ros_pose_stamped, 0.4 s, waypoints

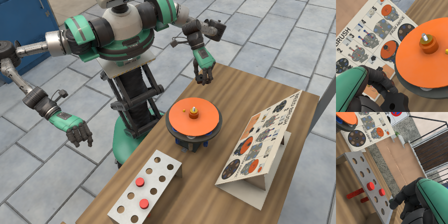R 475 -397 252, 48 -8 -87, 68 66 32, 27, tips 15 18 124, 15 76 125, 7 44 74, -10 40 66, -21 39 60. L 430 168 230, -1 -1 -100, -100 1 1, 42, tips 15 -18 124, 24 -75 125, 6 -75 125, -10 -42 56, -22 -42 51. Base. Camera 1066 -374 966, -57 32 -76, 54 84 -5
right_pose: {position: {x: 0.4749, y: -0.3971, z: 0.2523}, orientation: {x: 0.406, y: 0.879, z: 0.069, w: 0.242}}
right_gripper: {position: 0.0267}
right_thumb: {thumb_x: 0.0153, thumb_y: 0.0180, thumb_z: 0.1242}
right_index: {index_x: 0.0152, index_y: 0.0755, index_z: 0.1252}
right_middle: {middle_x: 0.0066, middle_y: 0.0437, middle_z: 0.0737}
right_ring: {ring_x: -0.0096, ring_y: 0.0401, ring_z: 0.0660}
right_little: {little_x: -0.0210, little_y: 0.0387, little_z: 0.0600}
left_pose: {position: {x: 0.4301, y: 0.1681, z: 0.2296}, orientation: {x: 0.703, y: -0.711, z: 0.002, w: 0.007}}
left_gripper: {position: 0.0424}
left_thumb: {thumb_x: 0.0151, thumb_y: -0.0179, thumb_z: 0.1244}
left_index: {index_x: 0.0237, index_y: -0.0753, index_z: 0.1255}
left_middle: {middle_x: 0.0059, middle_y: -0.0752, middle_z: 0.1250}
left_ring: {ring_x: -0.0101, ring_y: -0.0421, ring_z: 0.0562}
left_little: {little_x: -0.0218, little_y: -0.0415, little_z: 0.0512}
base: {forward: 0.0000, left: 0.0000, turn_left: 0.000}

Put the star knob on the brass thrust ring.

right_pose: {position: {x: 0.4748, y: -0.3969, z: 0.2525}, orientation: {x: 0.406, y: 0.880, z: 0.069, w: 0.238}}
right_gripper: {position: 0.0269}
right_thumb: {thumb_x: 0.0151, thumb_y: 0.0178, thumb_z: 0.1242}
right_index: {index_x: 0.0151, index_y: 0.0770, index_z: 0.1252}
right_middle: {middle_x: 0.0067, middle_y: 0.0435, middle_z: 0.0732}
right_ring: {ring_x: -0.0097, ring_y: 0.0401, ring_z: 0.0658}
right_little: {little_x: -0.0207, little_y: 0.0386, little_z: 0.0601}
left_pose: {position: {x: 0.4500, y: 0.1497, z: 0.2706}, orientation: {x: 0.843, y: -0.538, z: -0.005, w: 0.007}}
left_gripper: {position: 0.0274}
left_thumb: {thumb_x: 0.0163, thumb_y: -0.0374, thumb_z: 0.1206}
left_index: {index_x: 0.0225, index_y: -0.0647, index_z: 0.1236}
left_middle: {middle_x: 0.0058, middle_y: -0.0655, middle_z: 0.1224}
left_ring: {ring_x: -0.0096, ring_y: -0.0409, ring_z: 0.0571}
left_little: {little_x: -0.0212, little_y: -0.0406, little_z: 0.0520}
base: {forward: -0.0001, left: 0.0005, turn_left: 0.000}
